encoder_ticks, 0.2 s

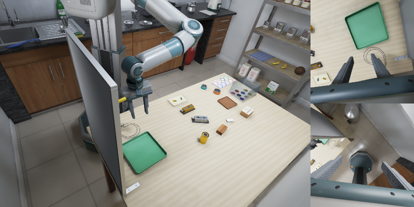R joints 119 9 -88 89 -61 97 -98, 520 52 650, 0 0 -100, 0 -100 0, 128. L joints 33 67 -50 107 -116 88 -104, 470 495 177, -7 10 -99, 67 -73 -12, 56. Torso joints 888. Camera 1044 713 796, -72 -18 -67, -31 95 7
3406,2154,1050,3065,1354,3150,938,128,2422,2812,1480,3260,733,3054,865,56,888

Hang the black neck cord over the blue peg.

3406,2154,1050,3064,1354,3150,938,128,2399,2748,1418,3239,647,3088,896,56,888
